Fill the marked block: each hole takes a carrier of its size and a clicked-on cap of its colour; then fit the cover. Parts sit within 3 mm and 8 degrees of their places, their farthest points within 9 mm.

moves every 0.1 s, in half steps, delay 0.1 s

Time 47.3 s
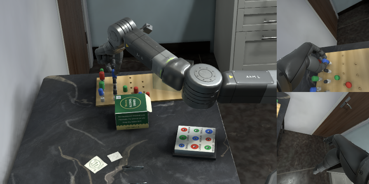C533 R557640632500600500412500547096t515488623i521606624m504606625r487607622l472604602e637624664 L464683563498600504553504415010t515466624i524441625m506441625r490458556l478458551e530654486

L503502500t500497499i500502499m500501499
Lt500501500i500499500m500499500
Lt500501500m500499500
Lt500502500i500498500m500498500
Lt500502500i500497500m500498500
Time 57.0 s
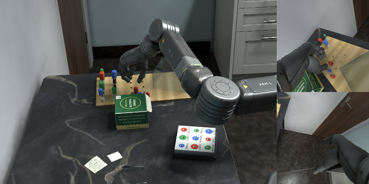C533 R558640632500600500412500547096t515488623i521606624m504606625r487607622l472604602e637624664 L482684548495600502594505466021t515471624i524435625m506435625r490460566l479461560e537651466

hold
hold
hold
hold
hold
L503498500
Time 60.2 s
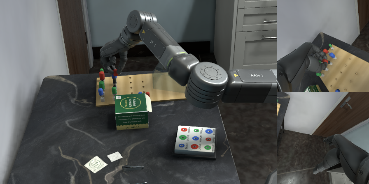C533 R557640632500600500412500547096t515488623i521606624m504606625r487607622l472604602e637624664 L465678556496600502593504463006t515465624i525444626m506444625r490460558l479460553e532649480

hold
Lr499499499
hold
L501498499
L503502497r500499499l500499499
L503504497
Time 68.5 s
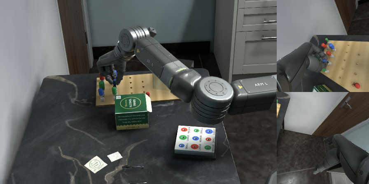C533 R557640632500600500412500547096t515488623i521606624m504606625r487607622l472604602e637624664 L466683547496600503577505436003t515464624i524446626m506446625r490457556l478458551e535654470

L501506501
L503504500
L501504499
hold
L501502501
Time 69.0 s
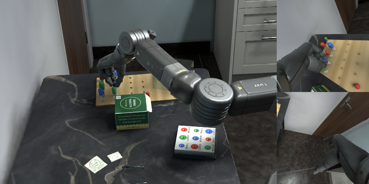C533 R557640632500600500412500547096t515488623i521606624m504606625r487607622l472604602e637624664 L466685547496600503577505436003t515464624i524446626m506446625r490457556l478458551e535655470

hold
Lt500495499i499503499m500502499
L503498500t499500500i500501500m500501500
Lt500501500i500499500m500499500
Lt500501500i500498500m500498500
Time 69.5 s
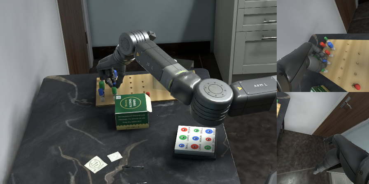C533 R557640632500600500412500547096t515488623i521606624m504606625r487607622l472604602e637624664 L465686547496600503577505436005t515465624i524445626m506445625r490457556l478458551e534655470

L503498500t500501500i500497500m500497500
Lt500502500i500497500m500497500
Lt500505500i500492500m500493500r500501504l500500502
Lt500504500i500494500r500501503l500501503
Lt500502500r500502507l501502506
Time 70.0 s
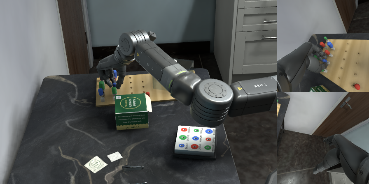C533 R557640632500600500412500547096t515488623i521606624m504606625r487607622l472604602e637624664 L466686547496600503577505436012t515468624i524441626m506441625r490457557l478458551e535656470

Lr500500504
L500496503r500499504l500500503
L497496506r500500502l500500502
L496490507l500500502
L497478503r500501501e497486511
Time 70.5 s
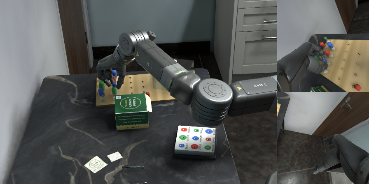C533 R557640632500600500412500547096t515488623i521606624m504606625r487607622l472604602e637624664 L465686547496600503577505436019t515470624i524436626m506436626r490458564l478460557e534656471

L514466498r500501501
L538464491500496500500r500501501
L567470486500494500500r500501501l501501501
L591482480500492500500
L604500479500492500500r500500501
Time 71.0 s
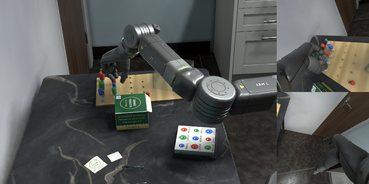C533 R557640632500600500412500547096t515488623i521606624m504606625r487607622l472604602e637624664 L471680546496600503578505438019t515470624i524436626m506436626r490460565l479461559e536653467

L601516479500492500500e530506444
L581528484499492499500
L554530490499492499500
L528528495
hold
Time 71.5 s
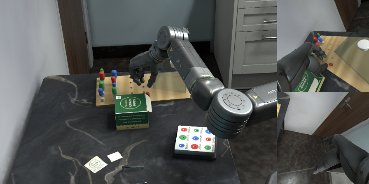C533 R558640632500600500412500547096t515488623i521606624m504606625r487607622l472604602e637624664 L492684542495600503582505443019t515470624i524436626m506436626r490460566l479461560e543654454

hold
hold
hold
hold
L503506500
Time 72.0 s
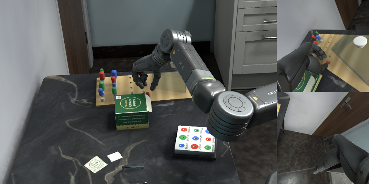C533 R557640632500600500412500547096t515488623i521606624m504606625r487607622l472604602e637624664 L493686541496600502583505444019t515470624i524436626m506436626r490460566l479461560e543655454

L501516499
L501526499
L501528499t500497500i500505500m501503500
L503522500t500495500i500507500m501505500
L503512500i500507500m500505500
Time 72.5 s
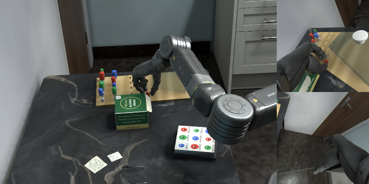C533 R557640632500600500412500547096t515488623i521606624m504606625r487607622l472604602e637624664 L493691541496600502583505444016t515469624i524439626m506438626r490460566l479461560e543657453

L503504500t500495500i500507499m500506500
Lt500496500i500507499m500506500
Lt500498500i500502500m500506500
Lt501497499i499502499m500502498
Lt502492497i498503498m499504497r500500498l500499498
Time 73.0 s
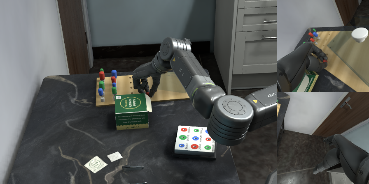C533 R557640632500600500412500547096t515488623i521606624m504606625r487607622l472604602e637624664 L493692541496600503583505444006t514465625i525446626m507443627r490460566l479461560e543657453

L503498500t502488496i498506498m499506496r500500497l501500497
L501484501500498500500
L497470500500496500500i499507498m500507497r500500497l501500497
L480452508500494500500r500500497
L460444516500490500500l500500497
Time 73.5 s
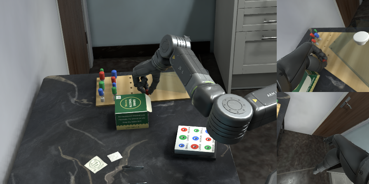C533 R557640632500600500412500547096t515488623i521606624m504606625r487607622l472604602e637624664 L492689541496600502584505445003t515463624i524446626m506444625r490460562l480461556e543657453

L436446525500488500500t500494498i499504498m500504498r500500497e471474554
L416458530500488500500l500500498e467474570
L403474534500488500500r500499497l500499498e466480578
L401486535501488501500t501491497e468488582
L404494532500488503500t501490497i498504499m499505498e472494584
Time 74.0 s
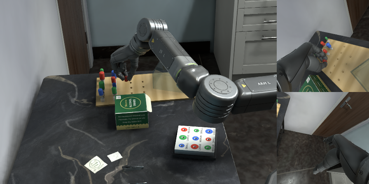C533 R557640632500600500412500547096t515488623i521606624m504606625r487607622l472604602e637624664 L473679548497600502588504454003t515464624i524447625m507444625r491460558l479460553e536651467

L411500531500488503500t501489497i498505499r499499499l500499499e475496587
L430500525500488503500i498506498
L453498517500490503500l500499499
L476498506500492503500m500506497r500499499l500499499
L491496503t500494498i499504498m500504498
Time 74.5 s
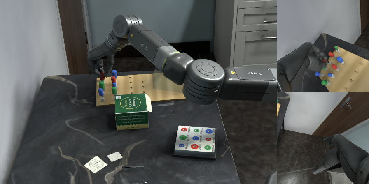C533 R557640632500600500412500547096t515488623i521606624m504606625r487607622l472604602e637624664 L455679554496600502592504462003t515463624i524447626m506444625r490459557l478459552e531649485

L500498500r500498499
hold
Lt501492498r500499500
L503500500
L504502502
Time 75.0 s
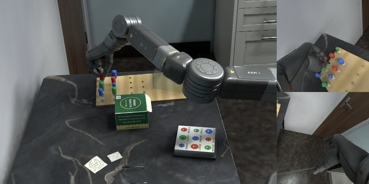C533 R557640632500600500412500547096t515488623i521606624m504606625r487607622l472604602e637624664 L455679555495600502593505463003t514463624i524447625m506444625r490457556l478458551e531649486

L504504502
L504506502
L503508500
L503508500
L503506500
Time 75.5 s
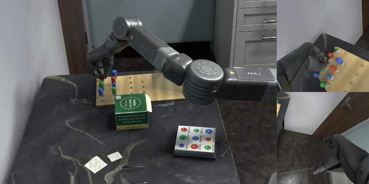C533 R557640632500600500412500547096t515488623i521606624m504606625r487607622l472604602e637624664 L455681555495600502593505463003t515463624i524446625m506444625r490457556l478458551e531650486

L503506500
L501508499
L501508499
L500506500
L501504501
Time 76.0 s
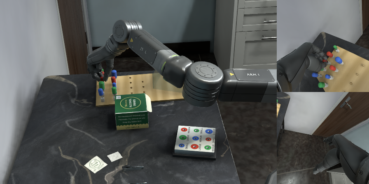C533 R557640632500600500412500547096t515488623i521606624m504606625r487607622l472604602e637624664 L455684555495600502593505463003t515463624i524446625m506444625r490457556l478458551e531651486

L503502500
L503502500
L501502499
hold
L501500499t500496499i500502500m500502500
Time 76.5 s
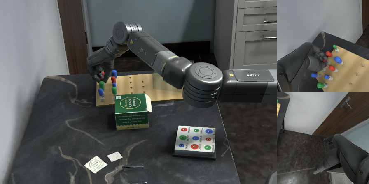C533 R557640632500600500412500547096t515488623i521606624m504606625r487607622l472604602e637624664 L455685555495600502593505463003t515463624i524446625m506444625r490457556l478458551e531652485

Lt501500500i500501500m500501500
L503500500t500501500i500499500m500499500
Lt500502500i499498499m500498499
Lt500502500i500497500m500497500
Lt500503500i500497500m500497500
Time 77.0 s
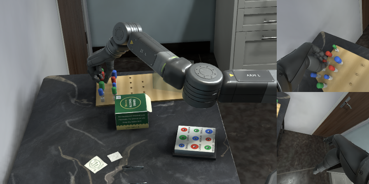C533 R558640632500600500412500547096t515488623i521606624m504606625r487607622l472604602e637624664 L455686555495600502593505463007t515465625i524445625m506442625r490457556l478458551e531652485

Lt500504500i500492500m500494500r500502503l500501503
Li500494500m500493500r500501503
Lm500496500r500502506l501502506
Lm501500500
Lm500502500r500500504l500500503
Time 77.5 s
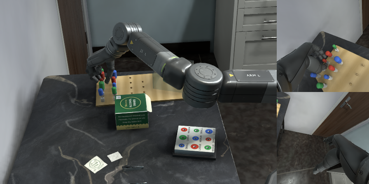C533 R557640632500600500412500547096t515488623i521606624m504606625r487607622l472604602e637624664 L455686555495600502593505463018t515469625i524437625m506435625r490459561l478460556e531652485

L501496499r500500502l500500502
Lr500500502l500500502
hold
L503496500r500500502
Lr500501501
Lr500501501
hold
L499496501
L494494503
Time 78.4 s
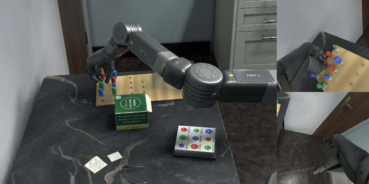C533 R557640632500600500412500547096t515488623i521606624m504606625r487607622l472604602e637624664 L454686555495600502593505463018t515470625i524437625m506437625r490460566l478460559e531652485

L497482503501500501500
L500470500505500506500
L506456497512500516500
L509452495520500525500
L513458493525500529500e515506437
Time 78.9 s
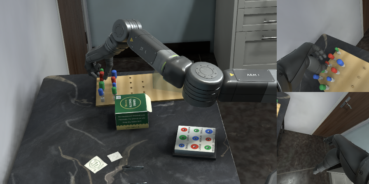C533 R557640632500600500412500547096t515488623i521606624m504606625r487607622l472604602e637624664 L453681555491599505592510463018t515470625i524437625m506437625r490460566l478460559e531652484

L516470493525502529500e516510438
L513484496515502519500
L507492499
L501496501501500501500
L501498501
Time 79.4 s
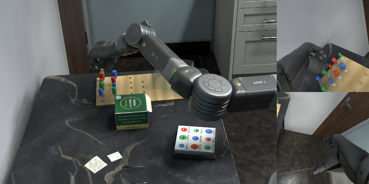C533 R558640632500600500412500547096t515488623i521606624m504606625r487607622l472604602e637624664 L455674555473594520588533466018t515470625i524437625m506437625r490460566l478460559e534653472

hold
Lt505498500i500495501m500499500
Lt528486496i502474501m501488504r500501505l500500501
Lt546468484i503446492m501456504r498491535l500500517
Lt545452468i503434477m499429490r494448554l493479541
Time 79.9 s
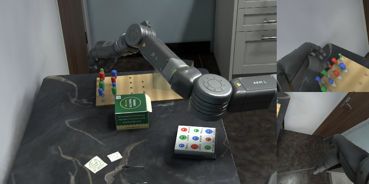C533 R557640632500600500412500547096t515488623i521606624m504606625r487607622l472604602e637624664 L455674555473594521588533466023t532463624i525421627m506429628r490461569l478461560e534653472

Lt521445458i501450475m498433479r492404531l481435536
Lt495454462m497459479r495411501l479423512
Lt489475479i499491492r498445477l487440486
Lt492493495i498501501m499497498r500481485l497480489
Lt499508507i494520516m499523513r500502501l501494495
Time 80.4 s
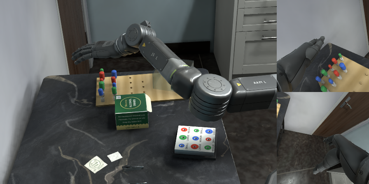C533 R557640632500600500412500547096t515488623i521606624m504606625r487607622l472604602e637624664 L455674555473594521588533466026t560398575i526360601m504354609r483361603l459383591e534653472

Lt494522513i490552527m500569513r502548520l503518511
Lt483535512i493579520m501595480r506591501l511559508
Lt470543501i497569507m503574453r507588462l517577480
Lt471534495i500540498m501534455r505552451l514556459
Lt481523494l509520462
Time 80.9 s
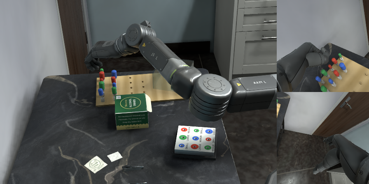C533 R557640632500600500412500547096t515488623i521606624m504606625r487607622l472604602e637624664 L455674555473594521588533466000t536438587i517443627m505454588r489456589l471454588e534653472

Lt491511495m500501493l503502483
Lt497503497i500502500r500500494l501500495
L504502499t498502498i500502500
L506512495i500504499r500499496
L507522493
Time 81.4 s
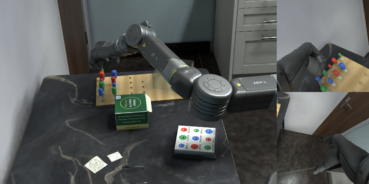C533 R557640632500600500412500547096t515488623i521606624m504606625r487607622l472604602e637624664 L455675555473594521588533466000t522455581i517450625m506456575r490460567l478461560e534653472

L506528495
L504522499
hold
hold
hold
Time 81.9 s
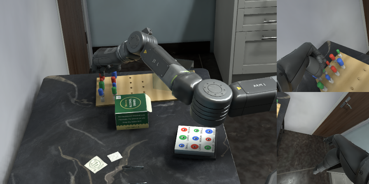C533 R557640632500600500412500547096t515488623i521606624m504606625r487607622l472604602e637624664 L456680554473594521588533466000t522455581i517452625m506456575r490460566l478461560e534656470

L499506499
L494514500
L494518500
L499516501
L503516500
L504524499
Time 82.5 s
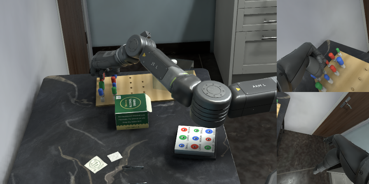C533 R557640632500600500412500547096t515488623i521606624m504606625r487607622l472604602e637624664 L454683554473594521588533466000t522455581i517452625m506456575r490460566l478461560e534657470

L503534500
L500542500
L500542500
Li501503499
hold
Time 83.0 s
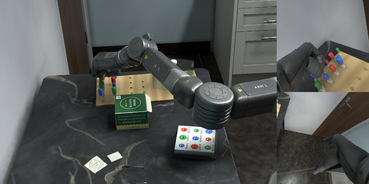C533 R558640632500600500412500547096t515488623i521606624m504606625r487607622l472604602e637624664 L455684554470593522587536467000t522455581i517450625m506456575r490460566l478461560e534658469

Li501504499
hold
L501534501i500504499
L501524501
L501512501i501504499
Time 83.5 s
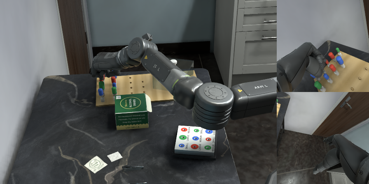C533 R558640632500600500412500547096t515488623i521606624m504606625r487607622l472604602e637624664 L455684554470593522587536467000t522455581i517451625m506456575r490460566l478461560e534659470

L501498501e498488507
L503486500i501504499
L504474496i500503499
L508464485
L510462466i499498501
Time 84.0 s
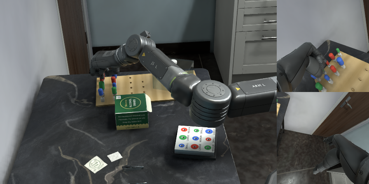C533 R557640632500600500412500547096t515488623i521606624m504606625r487607622l472604602e637624664 L454682554473594521588533466000t522456580i518455624m506456575r490460566l478461560e534656470

L511476459
L508494465
L505506479
L503506492
hold
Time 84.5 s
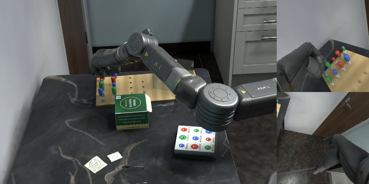C533 R558640632500600500412500547096t515488623i521606624m504606625r487607622l472604602e637624664 L456678546473594521588533466000t522456580i517454624m506456575r490460566l478461560e537656464

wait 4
L501500501
hold
L501500501
hold
hold
L501504499
L502512496
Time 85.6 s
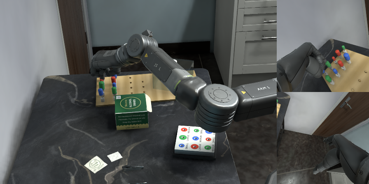C533 R557640632500600500412500547096t515488623i521606624m504606625r487607622l472604602e637624664 L456678546473594521588533466000t522456580i517454624m506456575r490460566l478461560e537656464

L502516496
L501516499
L503520500
L503530500i500498501
L503540500
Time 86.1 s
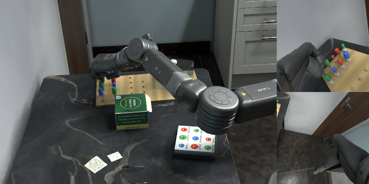C533 R558640632500600500412500547096t515488623i521606624m504606625r487607622l472604602e637624664 L456681546472594521588534466000t522456580i517453624m506456575r490460566l478461560e537657463

L500550500
L499552499
L499550499i500503499
L497536500i500504499e497500506
L497524500i501505498
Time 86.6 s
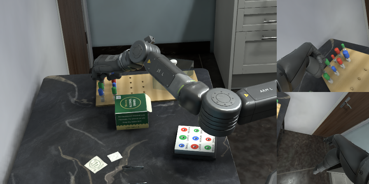C533 R558640632500600500412500547096t515488623i521606624m504606625r487607622l472604602e637624664 L456682545470593523587537467000t522456581i517448626m506456575r490460566l478461560e537659463

L497508500i501506498
L501494499i501503499
L504480496i500503499
L505470490i500501500
L504470472
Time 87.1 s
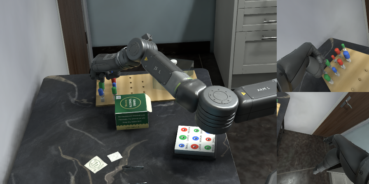C533 R557640632500600500412500547096t515488623i521606624m504606625r487607622l472604602e637624664 L455681546473594521588533466000t522456580i518454624m506456575r490460566l478461560e537657464

L501484455i500498501
L498504458
L498514472
L500512489
hold
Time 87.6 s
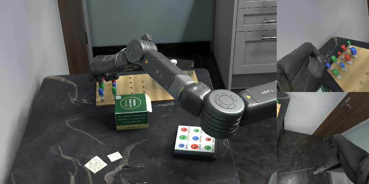C533 R558640632500600500412500547096t515488623i521606624m504606625r487607622l472604602e637624664 L455679537473594521588533466000t522456580i518453624m506456575r490460566l478461560e539657459

hold
hold
L504508499
L504514496
L504518496
L501516499
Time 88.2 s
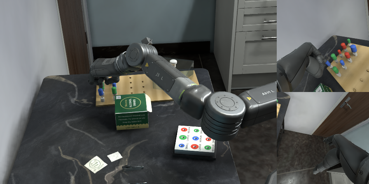C533 R557640632500600500412500547096t515488623i521606624m504606625r487607622l472604602e637624664 L455681536473594521588533466000t522456580i518453624m506456575r490460566l478461560e540658458

L501520501
L503530500i499499500
L503542500e499506501
L500550500i499498501
L499552499i499498501
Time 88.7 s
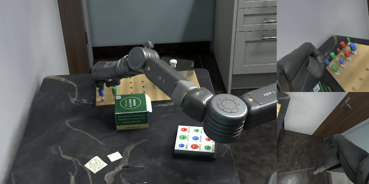C533 R558639632500600500412500547096t515488623i521606624m504606625r487607622l472604602e637624664 L456682536471593522587535466000t522456580i517452624m506456575r490460566l478461560e541659457

L499550499
L496536498i500501500
L496522498
L497508497i500502499
L500492497i500502499
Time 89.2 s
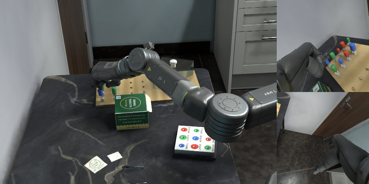C533 R558640632500600500412500547096t515488623i521606624m504606625r487607622l472604602e637624664 L456683537471593522587536466000t522456580i517451625m506456575r490460566l478461560e540659457

L504478499i500502499
L513466502
L538462505i500502500
L561478509
L558500509i500501500
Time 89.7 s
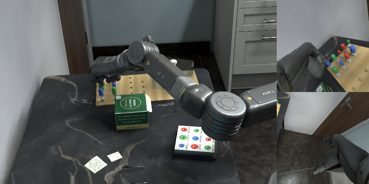C533 R557640632500600500412500547096t515488623i521606624m504606625r487607622l472604602e637624664 L458678537473594521588533466000t522456580i517453624m506456575r490460566l478461560e541657457

L541514508i500498501
L520514503
L508506503
hold
hold
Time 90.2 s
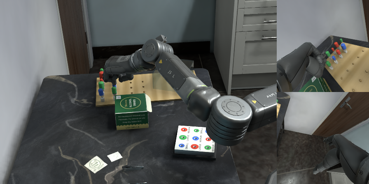C533 R557640632500600500412500547096t515488623i521606624m504606625r487607622l472604602e637624664 L466679538473594521588533466000t522456580i517452625m506456575r490460566l478461560e543658453

hold
L503506500
L501512499
L501516499
L503516500
L503520500
